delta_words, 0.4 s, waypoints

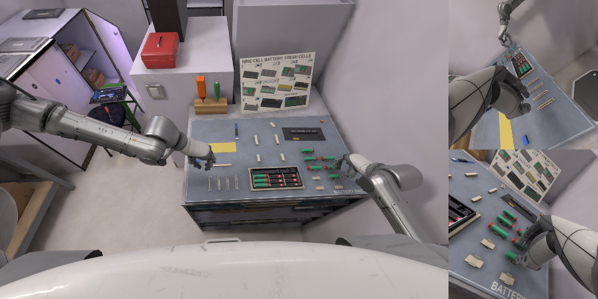R 499 673 326, -1 100 5, -5 -5 100, 21, tips 16 32 134, 26 69 135, 7 70 135, -11 43 71. L -86 604 316, 0 100 0, -100 0 -3, 12, tips 16 -36 134, 25 -65 135, 6 -65 135, -11 -44 71. Base. Camera 751, 0 84 55, 100 0 0

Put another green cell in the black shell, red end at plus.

R right 22 down 9 near 1 tipaway 1 open 1t499500500m500500500r500500500 L right 0t500499499i500500500r500500499 B500500500
